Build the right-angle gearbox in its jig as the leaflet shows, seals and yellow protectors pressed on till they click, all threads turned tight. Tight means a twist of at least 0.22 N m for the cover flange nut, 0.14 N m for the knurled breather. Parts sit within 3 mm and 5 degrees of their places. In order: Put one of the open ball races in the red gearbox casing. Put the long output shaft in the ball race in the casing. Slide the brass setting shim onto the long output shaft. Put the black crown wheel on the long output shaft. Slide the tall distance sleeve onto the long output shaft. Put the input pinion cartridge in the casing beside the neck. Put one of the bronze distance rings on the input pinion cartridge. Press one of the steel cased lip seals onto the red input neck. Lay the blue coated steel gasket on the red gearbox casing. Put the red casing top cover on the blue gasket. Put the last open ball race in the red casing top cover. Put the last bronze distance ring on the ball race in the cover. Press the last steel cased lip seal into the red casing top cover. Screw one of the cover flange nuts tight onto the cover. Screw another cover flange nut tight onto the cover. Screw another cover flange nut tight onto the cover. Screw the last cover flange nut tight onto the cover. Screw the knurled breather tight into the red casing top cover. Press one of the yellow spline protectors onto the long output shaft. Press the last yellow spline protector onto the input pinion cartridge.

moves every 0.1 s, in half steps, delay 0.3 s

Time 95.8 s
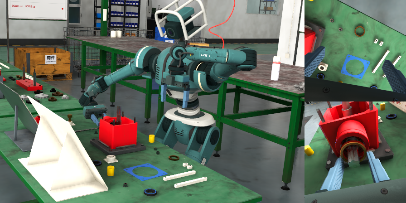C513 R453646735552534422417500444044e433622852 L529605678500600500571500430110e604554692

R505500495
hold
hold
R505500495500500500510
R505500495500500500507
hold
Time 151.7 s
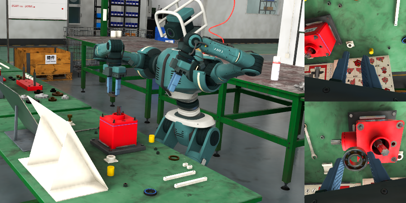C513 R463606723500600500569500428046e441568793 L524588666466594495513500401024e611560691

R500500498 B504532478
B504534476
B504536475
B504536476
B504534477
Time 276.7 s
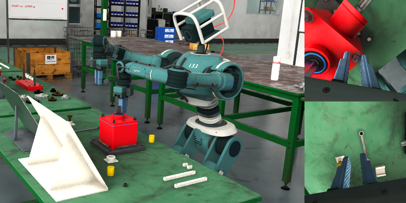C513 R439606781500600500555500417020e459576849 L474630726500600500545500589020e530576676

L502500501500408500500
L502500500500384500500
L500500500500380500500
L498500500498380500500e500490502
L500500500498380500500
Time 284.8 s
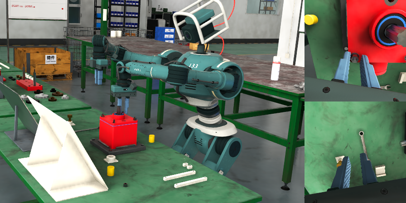C513 R439606780500600500555500417020e459576849 L474630726500600500416500445020e531571677

L500500500500380500500e502488501
L500500500500380500500
L500500500500380500500e503482503
L500500500500380500500
L500500498500380500500
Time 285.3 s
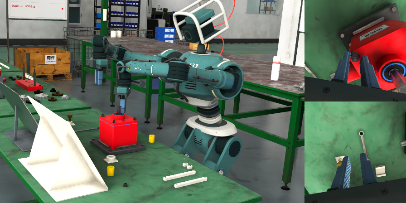C513 R439606781500600500555500417020e459576849 L474630726500600500511500401020e531568677

L500500500500380500500e503484503
L500500500500380500500
L500500500500388500500
L500500500500428500500
L500500500500472500500
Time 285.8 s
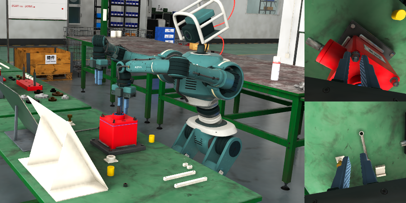C513 R439606781500600500555500417020e459576849 L474630726500600500593500463020e532564679

hold
hold
L500500500500502500480
hold
hold
hold
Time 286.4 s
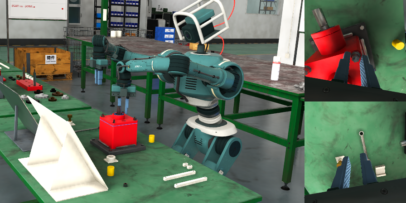C513 R439606781500600500555500417020e459576849 L474630726500600500600500506020e532563679

L500500500500508500500
L500500500500548500500e500500500
L500500500500590500500
L500500500500612500500
L500500500500618500500e499516494
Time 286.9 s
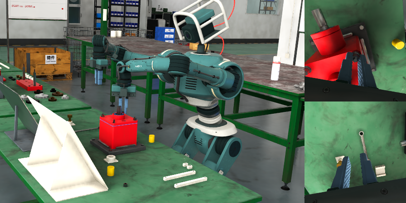C513 R439606781500600500555500417020e459576849 L474630726500600500600500499012e532563679

L500500500500618500500
L500500500500618500500e499512496
L500500500502618500500
L500500500500618500500e501512496
L500500500500618500500
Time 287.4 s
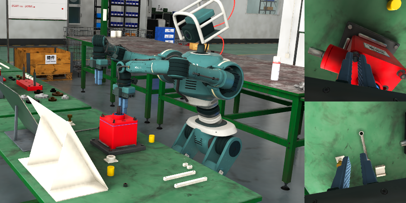C513 R439606781500600500555499417020e459576849 L474630726500600500552500414012e531567678

L500500498500618500500e500510498
L501500498500618500500
L501500498500618500500
L500500498500618500500e500508498
L500500498500618500500
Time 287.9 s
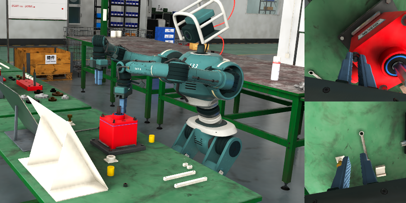C513 R439606781500600500555499417020e459576849 L474630726500600500450500414012e531570677

L500500498500618500500
L500500498500618500500e498506500
L500500498500618500500
L500500498500618500500
L500500498500618500500e498508500
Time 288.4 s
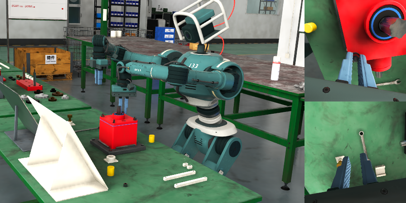C513 R439606781500600500555499417020e459576849 L474631726500600500400500492012e531573676

L500500498500618500500
L500500498500618500500e500502500
L500500498500612500500
L500500498500574500500
L500500498500532500500
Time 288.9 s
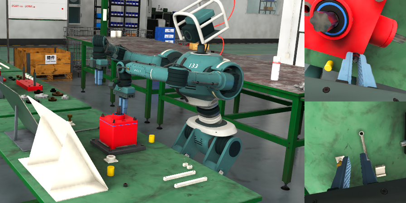C513 R439606781500600500555500417020e459576849 L474631726500600500454500589012e531575676

hold
hold
L500500498498502500510
L500500498498502500507
hold
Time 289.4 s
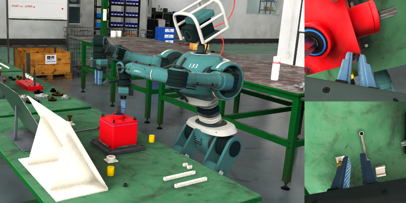C513 R439606781500600500555499417020e459576849 L474631726500600500494500600012e531576676

hold
hold
hold
L500488502500500500510
L502474500500498500500
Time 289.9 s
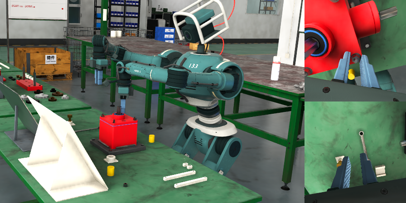C513 R439606781500600500555500417020e459576849 L474631726500600500495500600019e531576676

L506468492500488500500
L515468478499472502500
L530470452497448505500e538474458
L542474426497426505500e558472439
L545480403497410507500
L542484388498400509500
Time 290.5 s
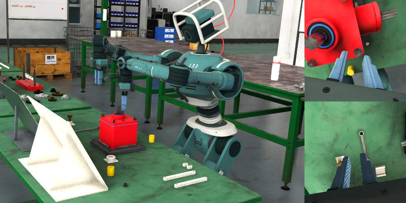C513 R439606781500600500555499417020e459576849 L476624723499600499481501598029e535571672

L531490378498394511500
L520494376501394512500e575496450
L512500376501396514500e569498459
L506502375501396514500e560502468
L504508374504396516500
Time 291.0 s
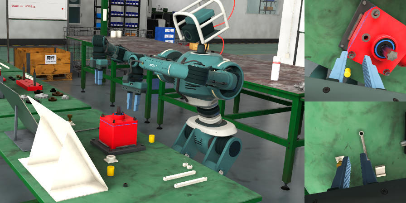C513 R439606781500600500555499417020e459576849 L486620695493600494413497549029e555568656

L504512374506396517500
L504520376506398519500
L504522376506398519500e541514484
L504526378509398521500
L504530378509398522500
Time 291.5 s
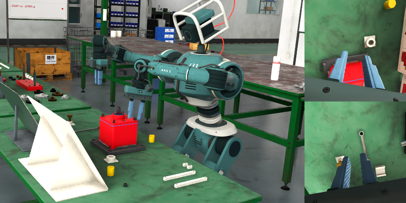C513 R439606781500600500555499417020e459576849 L489621662488599488411484458029e569572648

L503540380512398524500
L501548383512398526500
L499558389515398527500e505528497
L495566399515402527500
L489572418514410525500
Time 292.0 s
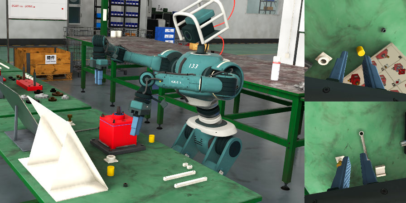C513 R439606781500600500555499417020e459576849 L490630629482597482486480403029e576578646

L486574440512422524500
L486558464508444519500
L488538482507466511500
L493516496503486505500
L496506501500496502500
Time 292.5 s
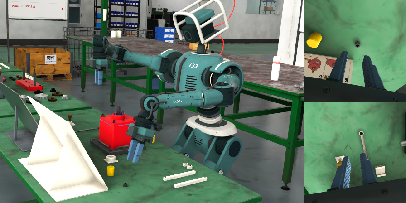C513 R439606781500600500555500417020e459576849 L490648607477594476563496423029e572587647

hold
hold
hold
L498510499
L494524493
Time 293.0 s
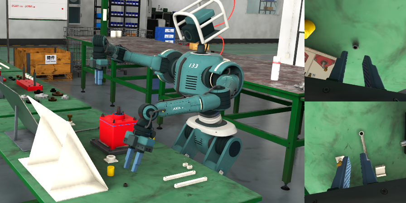C513 R439606781500600500555500417020e459576849 L488652606476594476571500430029e571589647

L489546490
L487558487500498500500
L487552487
L489536490
L495518495
hold
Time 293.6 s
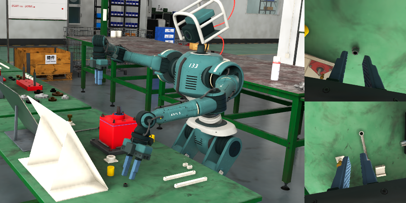C513 R439606781500600500555500417020e459576849 L486662604476594476572500430029e565595650

hold
hold
L500500500498500500470
hold
L500500500500500500500
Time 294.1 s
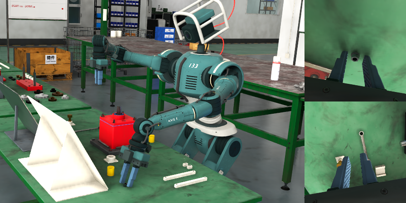C513 R439606781500600500555500417020e459576849 L485665603476594476572500430029e563596651

hold
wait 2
L500498500
L500488500e501486498
L499470504
L498446517500502500500
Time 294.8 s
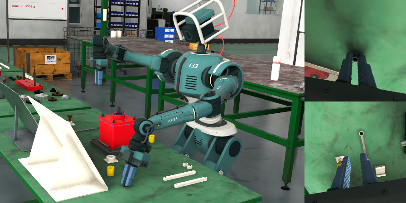C513 R439606781500600500555500417020e459576849 L485665603476594475572500430012e563596651

L496428536500506500500
L490418562502508500500
L485418584502508500500
L480426597500506498500
L479432605500506498500e496462501
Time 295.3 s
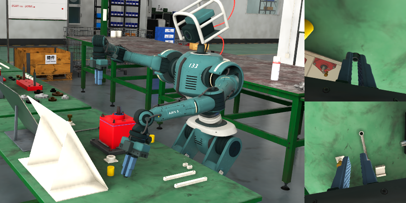C513 R439606781500600500555500417020e459576849 L484653608475594476570500428012e568588648

L478440610502508500500e493464504
L477444612502508500500e483466508
L477450614501508498500
L477454614500508498500
L478458616500508500500
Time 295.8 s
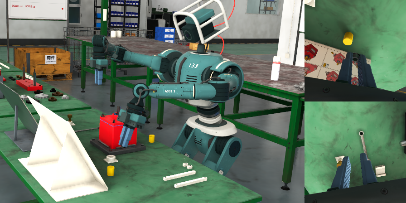C513 R439606781500600500555500417020e459576849 L478634634473594478565500424012e568579648

L476460617500508500500e454472525
L476466618502508500500
L476470617500508500500
L478480608500506500500
L479488595500506500500
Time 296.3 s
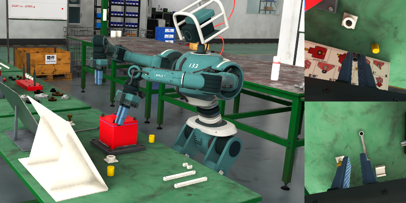C513 R439606781500600500555500417020e459576849 L472622665472594479559500420012e557572654

L487504567e467490526
L493512539e483496514
L497510515
L499504504500502500500
hold
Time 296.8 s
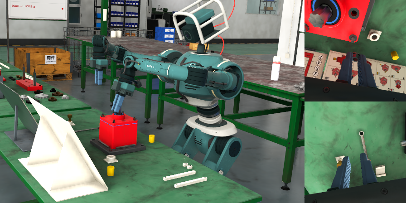C513 R439606781500600500555500417020e459576849 L467619687471594480556500417012e548569660

hold
R508502492497494505500
R520504481492488508500
R537508463485480514500
R552510449478472520500
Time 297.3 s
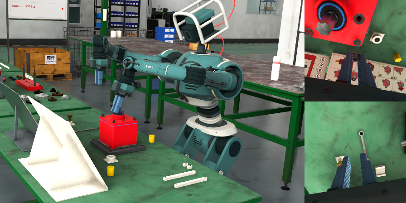C513 R439606780500600499556500417020e459576849 L466620689471594481555500416012e547570661

R559510443475468526500
R557510446477470526500
R545508457484476520500
R528504471489484513500
R513502485
